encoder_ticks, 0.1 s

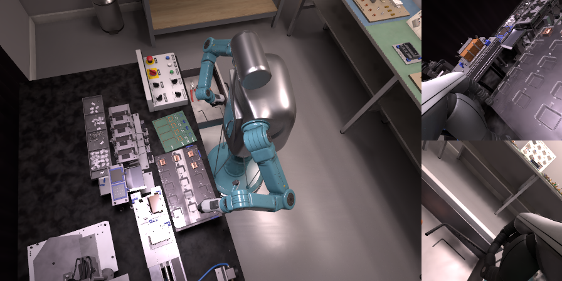R joints 40 48 -88 122 69 -96 -118, 156 -233 167, -1 -1 -100, -96 -27 1, 0, tips 18 39 107, 19 52 108, 7 45 63. L joints -28 36 67 139 71 -93 -2, 265 465 412, 0 0 -100, -100 -1 0, 39, tips 15 -10 124, 15 -84 125, 6 -44 74. Torso joints 308. Base. Camera 351 731 1634, -8 -44 -89, -100 7 6
2507,2598,1051,3434,2834,958,703,0,18,39,107,19,52,108,7,45,63,1727,2458,2812,3628,2860,994,2022,39,15,-10,124,15,-84,125,6,-44,74,308,0,0,2048

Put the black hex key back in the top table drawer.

2470,2552,1026,3307,2781,1022,637,0,20,47,104,22,40,97,7,45,63,1727,2458,2812,3628,2860,994,2022,39,14,-9,124,15,-83,125,6,-44,74,308,0,0,2048
